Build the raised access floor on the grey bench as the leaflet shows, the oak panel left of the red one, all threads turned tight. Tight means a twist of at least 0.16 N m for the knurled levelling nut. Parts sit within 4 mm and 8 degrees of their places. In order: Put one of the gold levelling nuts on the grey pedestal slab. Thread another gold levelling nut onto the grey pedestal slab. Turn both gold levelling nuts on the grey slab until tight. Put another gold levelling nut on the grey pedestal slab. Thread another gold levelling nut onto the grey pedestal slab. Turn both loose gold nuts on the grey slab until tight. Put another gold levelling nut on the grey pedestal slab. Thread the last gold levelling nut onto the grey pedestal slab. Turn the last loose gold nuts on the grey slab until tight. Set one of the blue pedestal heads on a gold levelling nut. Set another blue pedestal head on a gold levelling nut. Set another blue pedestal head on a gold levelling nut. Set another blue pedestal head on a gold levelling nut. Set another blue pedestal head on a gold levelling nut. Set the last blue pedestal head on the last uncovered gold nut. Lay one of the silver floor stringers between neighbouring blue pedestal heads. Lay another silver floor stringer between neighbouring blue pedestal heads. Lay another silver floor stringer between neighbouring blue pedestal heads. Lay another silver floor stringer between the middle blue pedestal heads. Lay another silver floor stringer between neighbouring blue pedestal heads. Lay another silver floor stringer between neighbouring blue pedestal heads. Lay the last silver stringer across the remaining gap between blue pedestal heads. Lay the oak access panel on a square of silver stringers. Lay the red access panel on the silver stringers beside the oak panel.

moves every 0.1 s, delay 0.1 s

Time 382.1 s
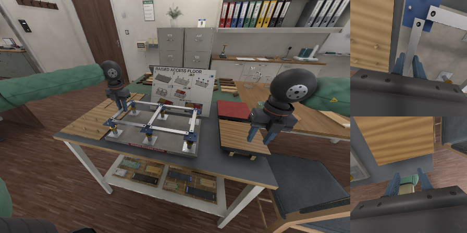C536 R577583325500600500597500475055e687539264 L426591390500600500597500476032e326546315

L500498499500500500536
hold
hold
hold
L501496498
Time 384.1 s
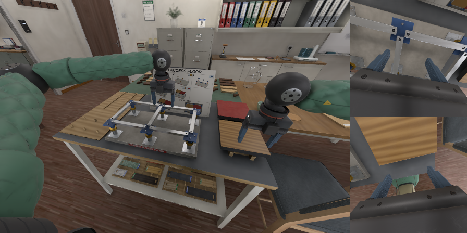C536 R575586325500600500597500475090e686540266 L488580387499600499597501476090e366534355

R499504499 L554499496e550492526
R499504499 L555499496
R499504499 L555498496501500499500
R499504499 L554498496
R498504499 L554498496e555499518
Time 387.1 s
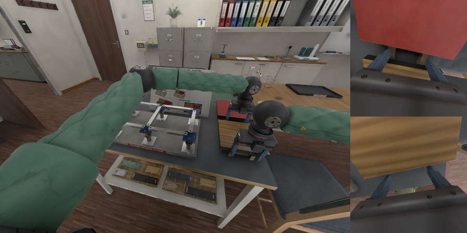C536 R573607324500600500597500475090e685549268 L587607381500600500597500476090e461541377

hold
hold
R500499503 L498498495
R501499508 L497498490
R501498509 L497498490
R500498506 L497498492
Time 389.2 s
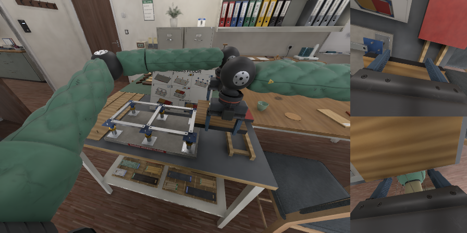C536 R541578333500600498597500476090e663529301 L553578387501600502597500476090e430527376

R450496518 L448497502e456507494
R451497518 L448498502e456506492
R451496517 L449497501
R451496517 L449497502
R452496518 L450497502e459508488
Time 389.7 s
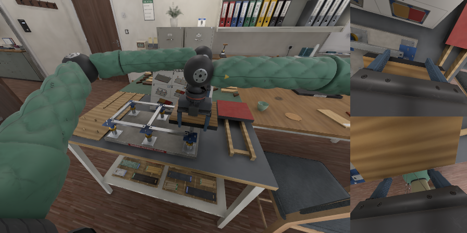C536 R515578339500600498597500476090e641525322 L527578392501600502597499476090e405529371

R452496518 L450497502e459506486
R452496517 L450497502e460507485
R452497517 L450497502e461508484
R453497517 L450497502e463508483
R454497518 L451497502e464509482
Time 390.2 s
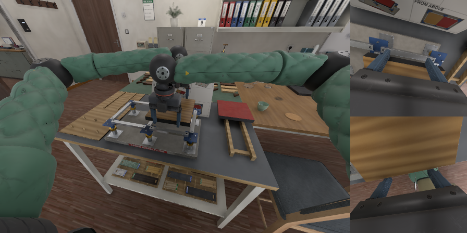C536 R489578345500600498597500475090e616523337 L502578398501600502597499476090e383532363

R454496518 L451498502e466507481
R454497518 L452498502e467506480
R453497518 L450498502
R453499517 L451499502498500501500
R454500518 L451501502
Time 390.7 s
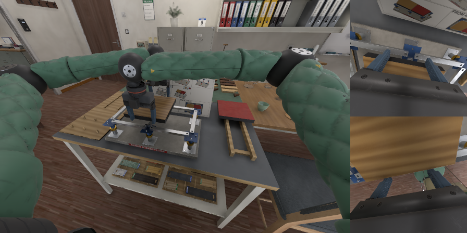C536 R463578350500600498597500475090e592522346 L476578403501600502597499476090e363535352

R458503517e455502507 L456503501e474508480
R467504515e464503505 L464506499e480506484
R481504512 L478505496499500502500
R494503510 L491503494
L498501493
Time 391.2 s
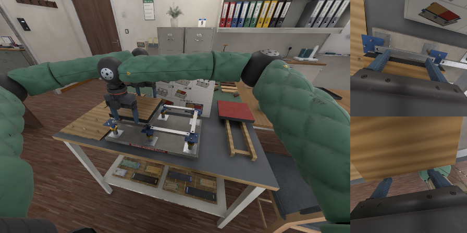C536 R446583354499600498597500475090e572524349 L459582407501600502597499475090e352539342

R503497508
hold
hold
hold
hold
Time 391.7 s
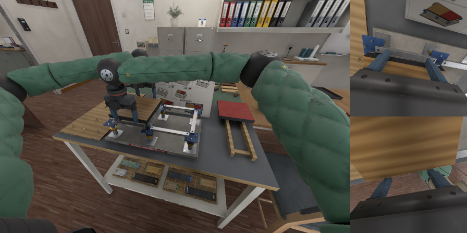C536 R445583354499600498597500475090e572524349 L458583407501600502597500475090e351539341

hold
R503497508 L499498493
R503498508 L498499493498499501500
R503502508502499499500 L498503493
R503506508 L499507492
R503506508 L499508492
R503503508 L499505492
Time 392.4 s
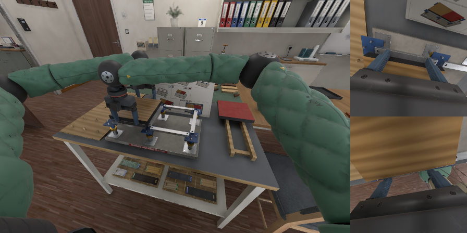C536 R445585354499600498597500476090e571526350 L458585408501600501597499476090e351540341

R503501507 L500502492
R503500507 L500500492
L500499492
hold
hold
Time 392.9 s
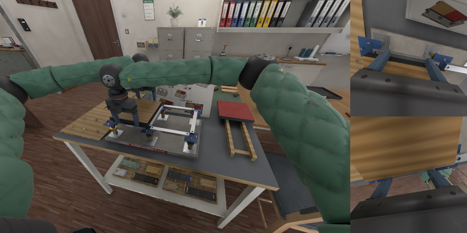C536 R445587355499600498597500476090e571527350 L458587408501600502597500476090e350541342

R501499500 L501499500
R500497493 L503497506
R499486492 L503487507
R502474495 L505475503
R517470497 L517470499e516488512
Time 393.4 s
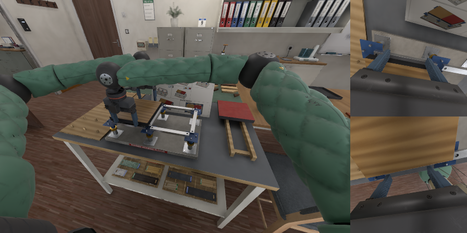C536 R445584353500600500597500476090e571525349 L458584410500600500597500476090e352541343

R533473497 L533472498e525486519
R546481498 L546480498e533490525
R550489499 L551488499e537494527
R550495499 L551495499e536496525
R549496498 L549497498e538496524
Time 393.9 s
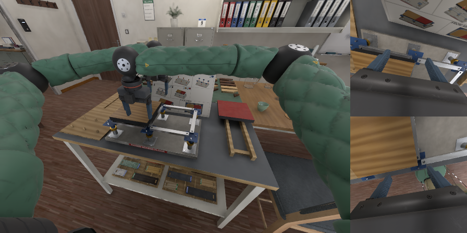C536 R464574353500600500597501476090e587520346 L478574410500600500597500476090e365533353

R550497497 L549497497
R551498497 L551497497
R551498497e547508484 L552498498
R551498498e547505481 L551499498
R551498498 L551498498
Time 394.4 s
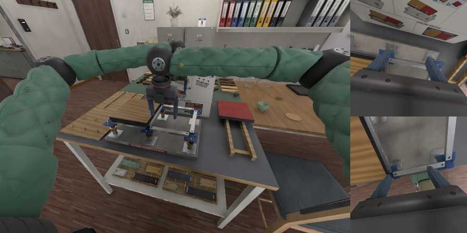C536 R491574352500600500597500476090e613522338 L505574409500600500597500476090e385531364

R551499498 L551498498e546499517
R550499498 L551498498e547498515
R551498498 L552498498e550499514
R550498497 L550498498e548501512
R551498498 L550498498e550503511
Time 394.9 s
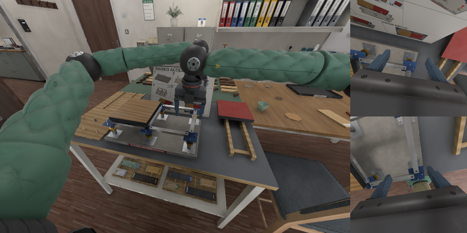C536 R517573351500600500597500476090e637524325 L531574409500600500597500476090e408528372

R551499498 L551498497e551502509
R551499498 L552499498e553503507
R550499498 L550499498e552503505
R549499498 L549499498e553504503
R549498500 L549498500e554504501
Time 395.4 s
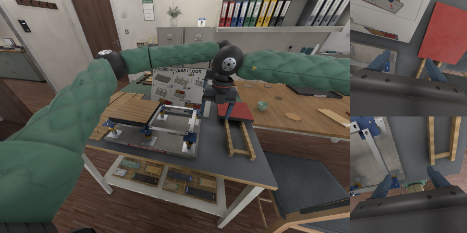C536 R544574351500600500597500476090e658529307 L558574408499600499597500476090e433527376

R549498503 L549498503e556505499
R547498507 L547498507e556506497
R546499512 L546499512e558507494
R543499521 L543499520e558508491
R539499528 L539498528e561510489
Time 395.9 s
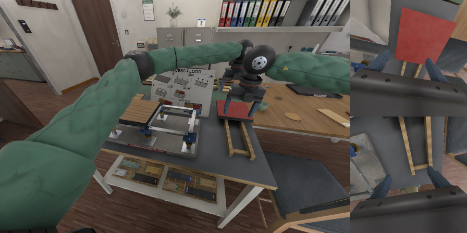C536 R570574355499600500597500476090e673533288 L584574413499600499597500476090e461527375

R531499536 L531499536e559512487
R524502541 L523503542e557512484
R517512540 L516512541
R513524537 L513522538
R509536528 L509535528
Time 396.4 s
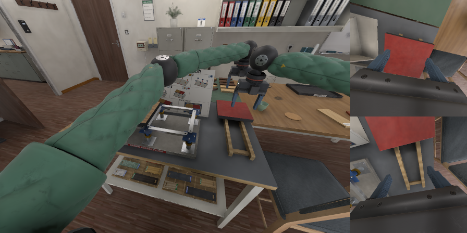C536 R585578375500600499597500476090e674537287 L599577432500600499597500476090e487530368

R506542518e497521509 L505543518
R502539508e499519505 L500539508
R499532502e500516502 L498532503
R498529500 L497529500e516523494
R498527500 L498527498
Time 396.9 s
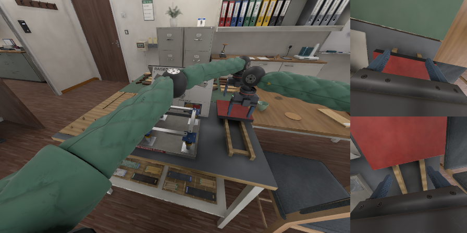C536 R587597382500600500597500476090e673544289 L601597440500600500597500476090e497542366

R499520499 L499519499
R499514499 L499515498
R499506499 L498506498
hold
hold
